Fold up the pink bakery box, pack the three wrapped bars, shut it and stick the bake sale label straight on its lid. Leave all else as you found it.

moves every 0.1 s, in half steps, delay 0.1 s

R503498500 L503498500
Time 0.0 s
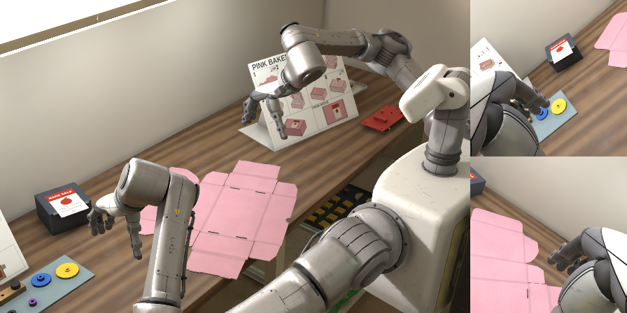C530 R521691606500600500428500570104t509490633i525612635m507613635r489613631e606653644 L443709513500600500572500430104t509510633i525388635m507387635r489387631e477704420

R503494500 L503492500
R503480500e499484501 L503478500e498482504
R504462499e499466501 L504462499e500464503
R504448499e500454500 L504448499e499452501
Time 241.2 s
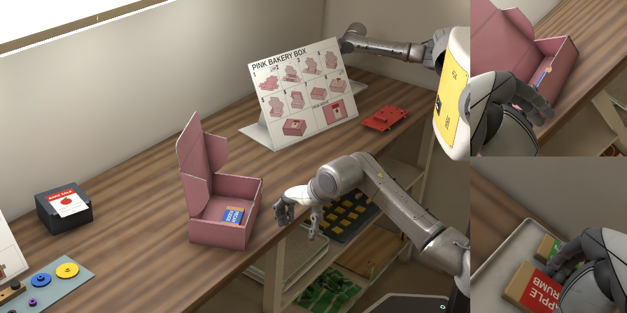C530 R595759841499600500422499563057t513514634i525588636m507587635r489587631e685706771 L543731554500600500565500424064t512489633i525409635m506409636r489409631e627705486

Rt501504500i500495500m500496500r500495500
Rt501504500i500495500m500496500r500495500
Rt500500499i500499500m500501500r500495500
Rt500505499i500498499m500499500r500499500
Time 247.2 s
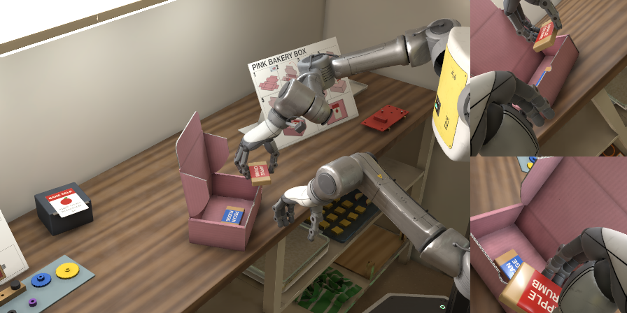C530 R519729610509600501401509488048t513518634i525582636m507582635r489581632e567692697 L543731553500600500565500424064t512489633i525409635m506409636r489409631e628705486

R494504497t498509499
Rt498509499
R501498504499500501500t498509499
R497500503500502503500t498509499
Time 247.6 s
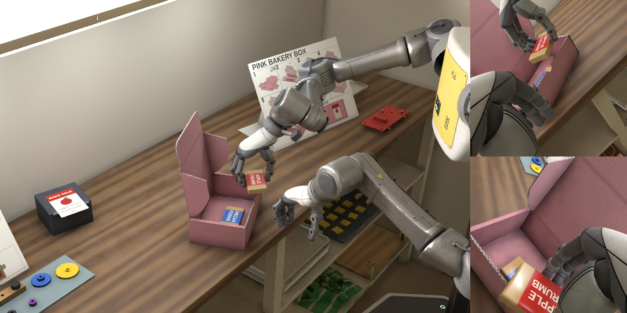C530 R517731606509600501401509489048t513517634i525582635m507582635r489581632e567693693 L543731554500600500565500424064t512489633i525409635m506409636r489409631e628705486

R479504497501514504500t498509499
R456508493501526507500t498509499e495492459
R444512489500532508500t498509499e496492447
R443516487499534511500t498509499e499496439
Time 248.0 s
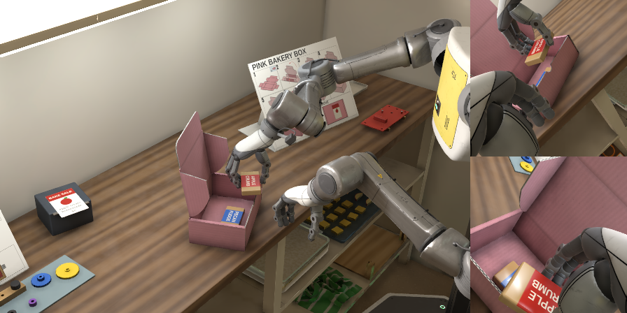C530 R512733605506600501400506498049t513517634i525582635m507582635r489581632e566693689 L543731554500600500565500424064t512489633i525409635m506409636r489409631e628705486

R448534490501532510500t498509499
R456550493500526508500t498509499
R476560497500516506500t498509499
R493560501t498509499
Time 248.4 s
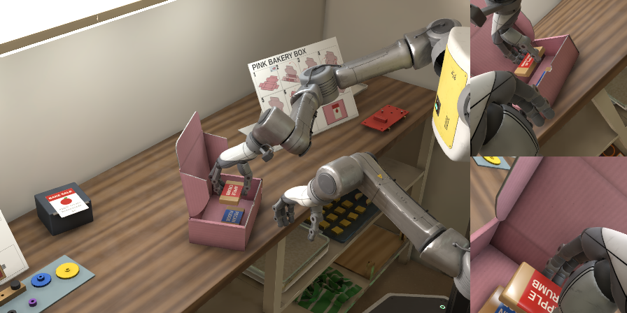C530 R500740602501600500402501520049t513517634i525582635m507582635r489581632e567694677 L543731554500600500565500424064t512489633i525409635m506409636r489409631e628705486

R501552504t498509499
R503542503t498509499
R503532503t498509499
R501524501t498509499
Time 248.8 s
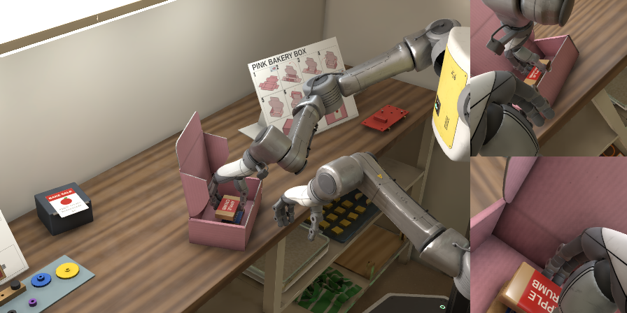C530 R499751602500600500403500523049t513517634i525582635m507582635r489581632e570699674 L543731554500600500565500424064t512489633i525409635m506409636r489409631e628705486

R501510501t498509499
Rt498509499
Rt498509499
R503498503t498509499
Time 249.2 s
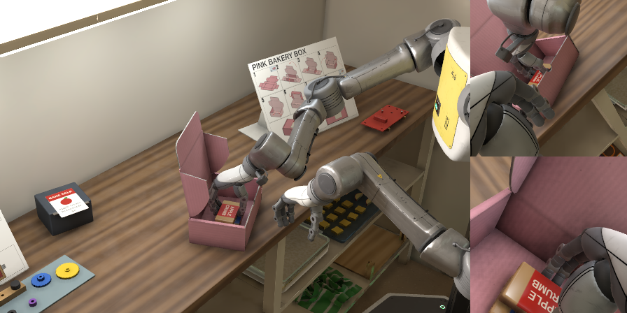C530 R499755602499600500403499523049t513517634i525582635m507582635r489581632e571701674 L543731554500600500565500424064t512489633i525409635m506409636r489409631e628705486

Rt498509499
Rt498509499
R504498504t498509499
R504498507t498509499
Rt498509499i500496500
Rt498509499
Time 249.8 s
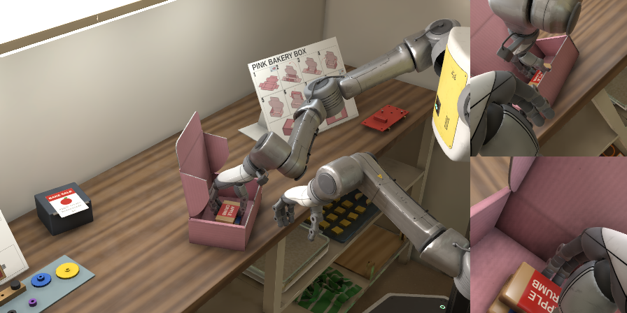C530 R499755603499600500403499523049t513517634i525582635m507582635r489581632e571701675 L543731554500600500565500424064t512489633i525409635m506409636r489409631e628705486

Rt498509498
Rt498509498
Rt499505499i500497499r500499500
Rt500501500i500499500m500499500r500499500
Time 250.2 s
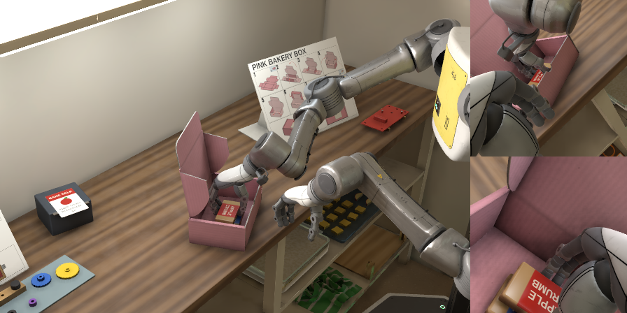C530 R499755603499600500403499523048t513517634i525582636m507582635r489581632e571701675 L543731554500600500565500424064t512489633i525409635m506409636r489409631e628705486

Rt500500501i500501500m500501500r500501500
Rt500499500
Ri500501500m500502500r500502500
Rt500499500i500502500m500502500r500502500
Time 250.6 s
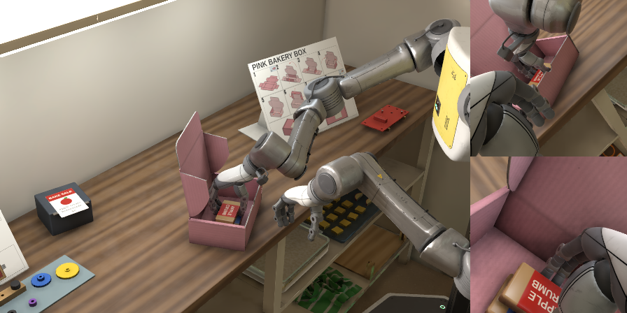C530 R499755603499600500403499523051t513516634i525583636m507583635r489582632e571701675 L543731554500600500565500424064t512489633i525409635m506409636r489409631e628705486

Rt499496500i500504500m500504500r500504500
Rt499494500i500508500m500507500r500508500
Rt499496500i500506500
Rt500499500
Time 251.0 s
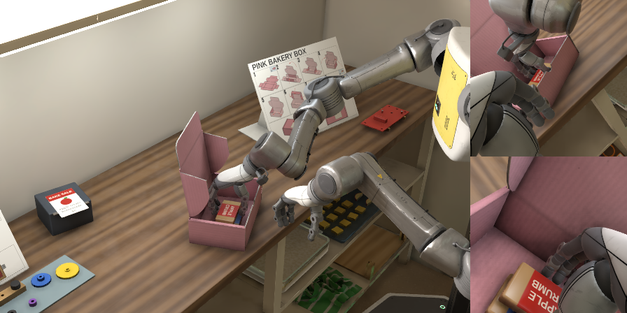C530 R499755603499600500403499523062t512511634i525589636m507589635r489589632e571701675 L543731554500600500565500424064t512489633i525409635m506409636r489409631e628705486

hold
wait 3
R504454499e487474501
R510412499500498500500e478456509
R531394510500488497500e478456536
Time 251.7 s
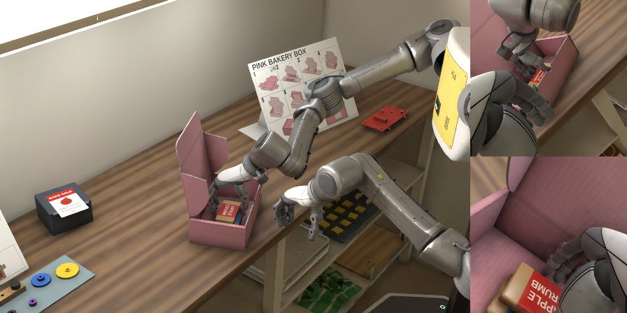C530 R499752603500600500403500523063t512511634i525591636m507591635r489591632e570700675 L543731554500600500565500424064t512489633i525409635m506409636r489409631e628705486

R557404524499476493500e484470563
R584426540499462487500e492484590
R599446556499454487500e502494606
R592450576499462490500e508494611
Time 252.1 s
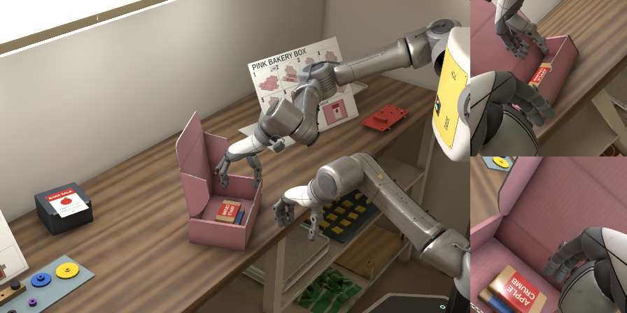C530 R510733607503600500400503507064t512511634i525591636m507591635r489591632e567693689 L543731554500600500565500424064t512489633i525409635m506409636r489409631e628705486

R575448592502476493500e514490608
R558444604502488496500e519484604
R547444609e523480600
R541444614e530476602
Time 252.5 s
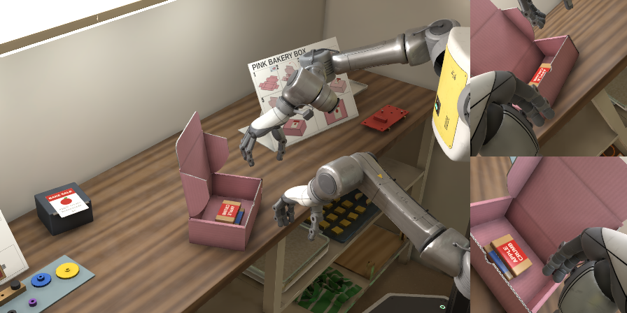C530 R526723625507600501401507487064t512511634i525591636m507591635r489591632e570692712 L543731554500600500565500424064t512489633i525409635m506409636r489409631e628705486

R541444617e536472602
R539444618501498499500
R536444618
R536446618501500499500
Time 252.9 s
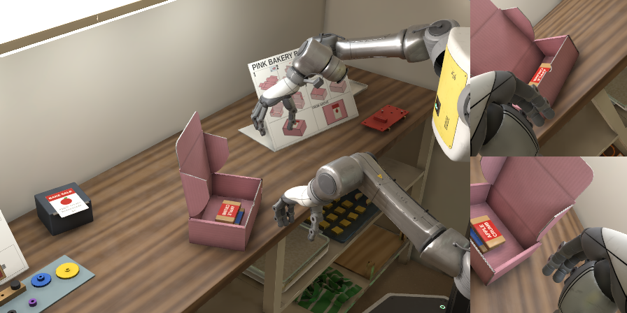C530 R534711649507600500401507486064t512511634i525591636m507591635r489591632e578687735 L543731554500600500565500424064t512489633i525409635m506409636r489409631e628705486

R535448619501502499500
R533448621500502500500
R532448622500504500500
R532452622
